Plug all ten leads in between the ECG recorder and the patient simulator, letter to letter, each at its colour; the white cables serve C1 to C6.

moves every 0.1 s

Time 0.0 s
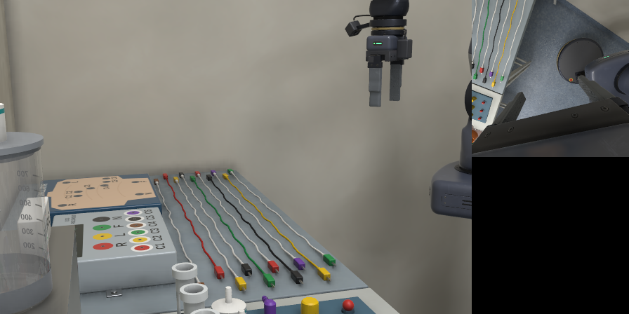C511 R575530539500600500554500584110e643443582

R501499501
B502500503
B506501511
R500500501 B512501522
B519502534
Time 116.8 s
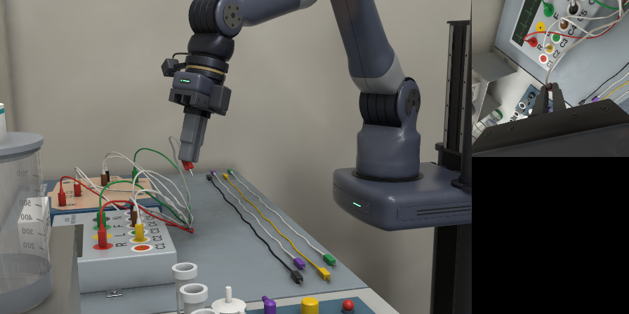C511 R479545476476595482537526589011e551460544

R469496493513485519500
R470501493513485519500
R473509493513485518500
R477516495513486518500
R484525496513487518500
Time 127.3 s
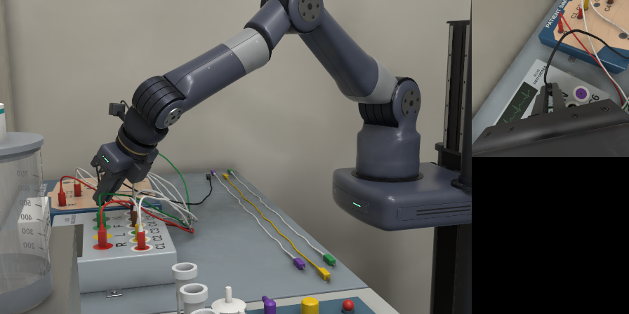C511 R438569510447578532553500585011e529483536

R501504501
R501508501
R501509501
R501509501
R501512501
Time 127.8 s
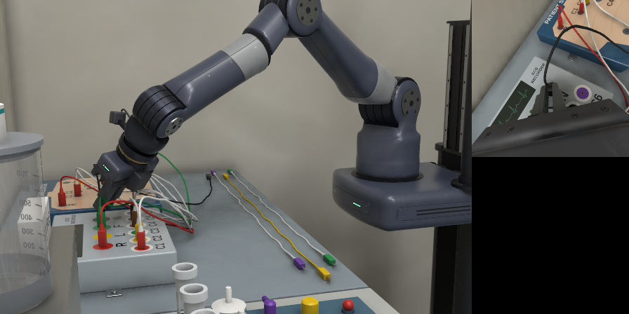C511 R438573510447578532553500585011e528485535

R501514501
R501514501
R501515501
hold
R501510501
R501504501
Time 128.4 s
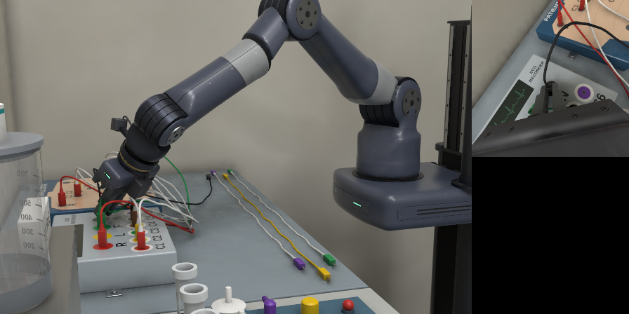C511 R438576510446577533553501585011e527487534

R501498501
R501496501
hold
R502496501
hold
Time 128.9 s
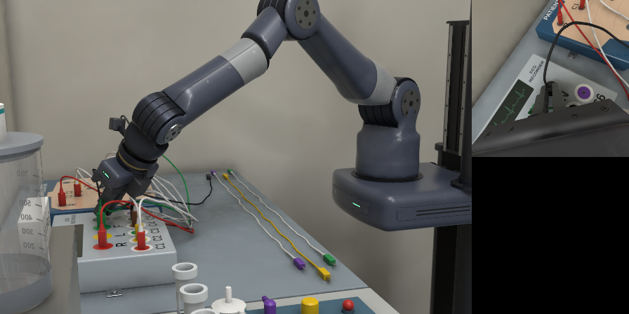C511 R438576510447579532552500585011e528486535

R502496501500500500510
R501498501500500500507
hold
R500501500
R502498500
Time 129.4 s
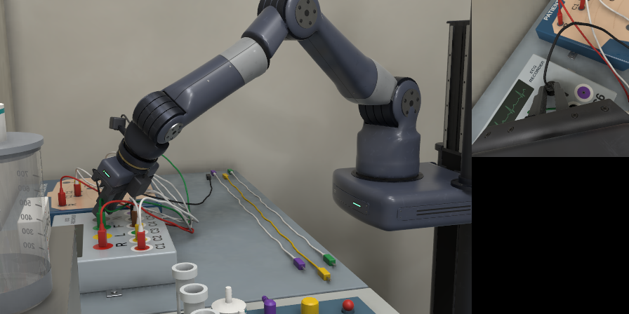C511 R438576510447579532552500585017e528486535

R508488497
R515476493501499499500
R523466491502496496503
R529461494505492493500
R532464509508487488500
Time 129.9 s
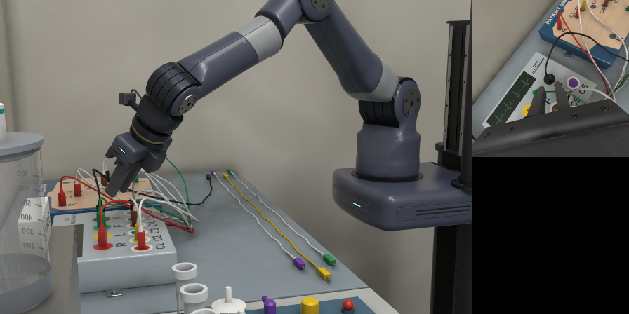C511 R447562506450580532547494588020e535477536

R532472525510484484500
R528482540511482483500
R524492548511482483500
R520498553511482483500
R517502554511482482500
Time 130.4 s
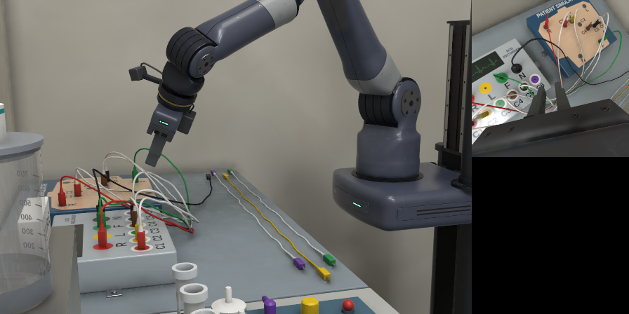C511 R461554526464587535509466594020e543462549

R516504554511482482500
R516504554512482483500
R516503553512482483500
R515503553511482483500
R515504554511481483500
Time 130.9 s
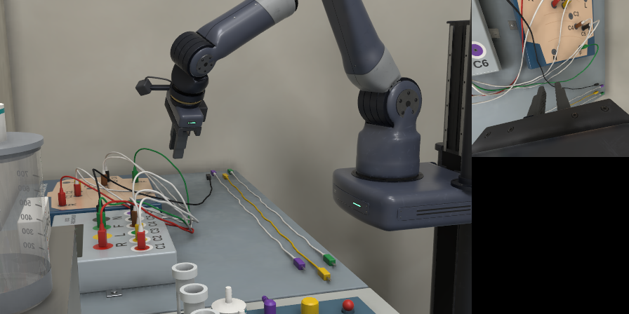C511 R470556556479587544465452580020e545457560

R516504553511481483500
R516504552512482483500
R515503552512482484500
R515504552511482483500
R515506553511482483500
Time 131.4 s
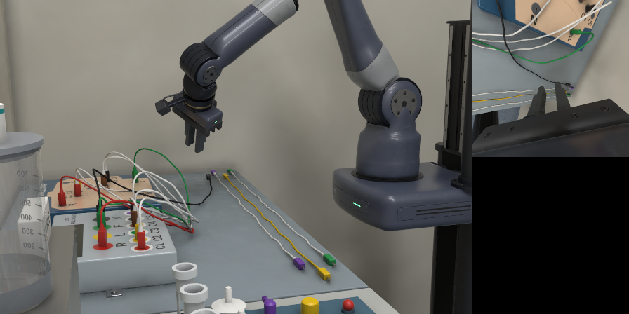C511 R478559584489582556426455550020e546455569

R513509552512482483500
R512511551512482484500
R510515551511482484500
R509519551511481483500
R506523549512481483500
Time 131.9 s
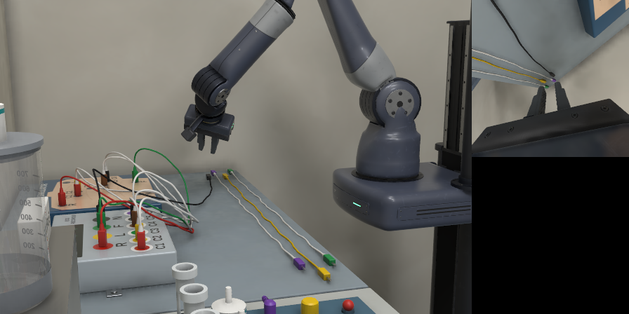C511 R484566613491571570403477512020e540457577

R503526545511482484500
R500527539509485487500
R499527532507489490500
R498524525505493494500
R497519518502496498500
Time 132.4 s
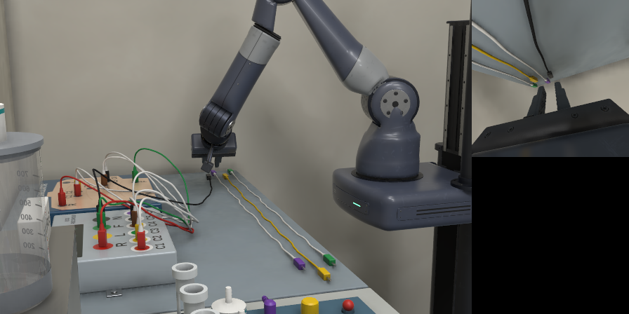C511 R484581633489562578401500485020e527468585

R499510509
R500503503
hold
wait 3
R501499499
hold
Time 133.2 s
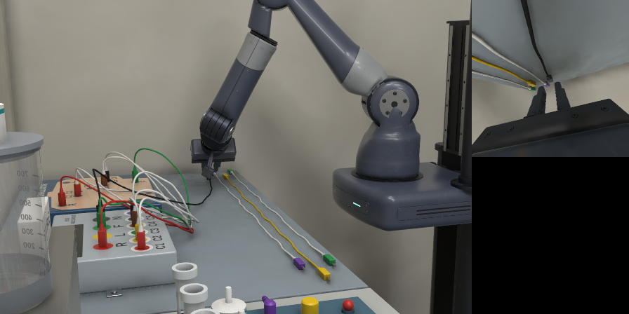C511 R484583635487562578401500484020e525470587

R500500499
hold
hold
R500504509
R499509517
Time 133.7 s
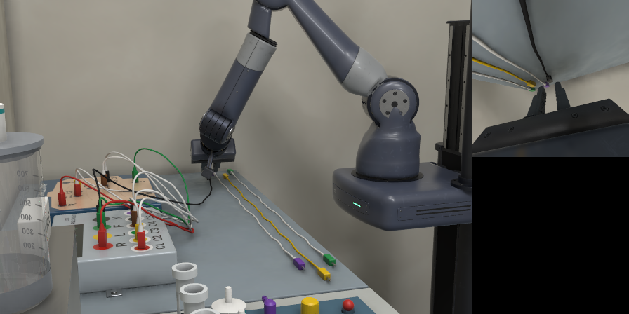C511 R483584636488562578401500484020e524470587

R498513519
R498513517501501500500
R499510512
R500507507500500500500
R500503503
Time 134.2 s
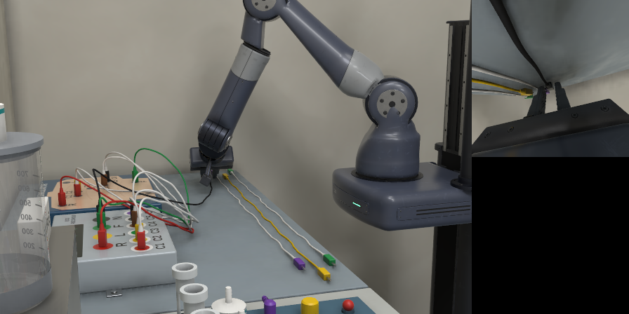C511 R482590644488561578401500485020e520476593

hold
R501500501500500500479
R501500501
hold
hold
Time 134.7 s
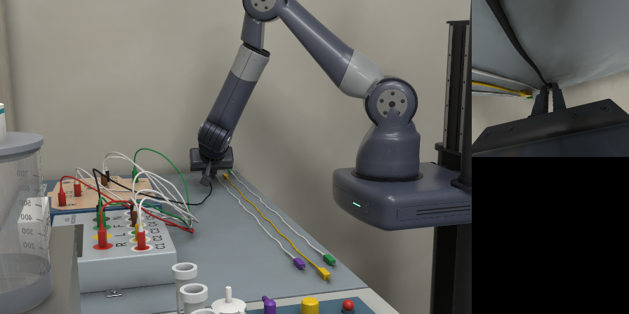C511 R482591644488562578401500485011e520476593

hold
hold
R499490493
R497478486499501501500
R494467479493503503500
R492461475486506504500
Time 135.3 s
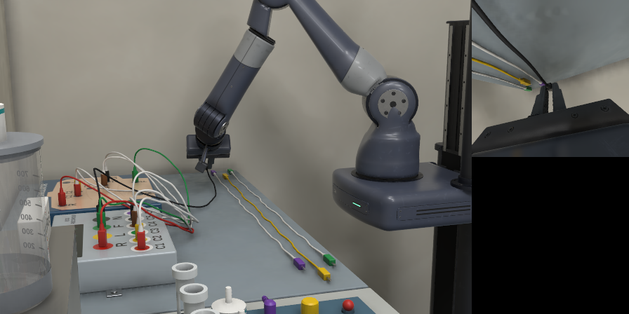C511 R480580637489567574401497488011e526469589

R490457471481509506500
R488456468478511508500
R486458465476512508500
R483461461475512508500
R481468459475512508500
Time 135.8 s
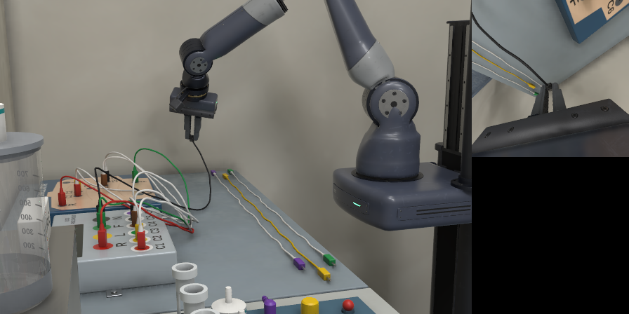C511 R472558618490590542403482514011e545455586

R480474458476512508500
R479479457476512509500
R478484456476512509500
R477489456475512508500
R477493456475512508500
